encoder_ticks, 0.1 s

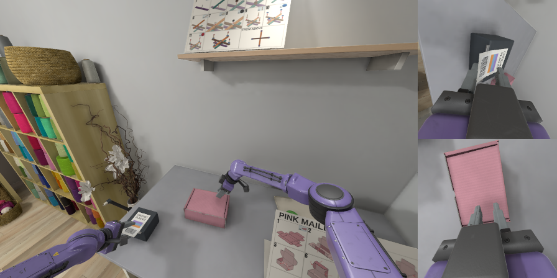R joints 94 43 70 68 -47 -64 -24, 663 -249 944, 25 35 -90, 85 -53 3, 28. L joints 88 56 67 97 -108 -26 122, 622 204 898, 60 -38 -71, 60 -38 71, 42. Torso joints 790. Base. Camera 139 -27 1539, 87 -26 -43, -29 -96 0
3123,2536,2841,2822,1510,1324,1771,28,3046,2681,2810,3156,817,1757,3442,42,790,0,0,2048

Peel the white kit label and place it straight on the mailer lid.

3122,2535,2841,2822,1511,1324,1770,28,3047,2679,2809,3154,819,1757,3439,30,790,0,0,2048
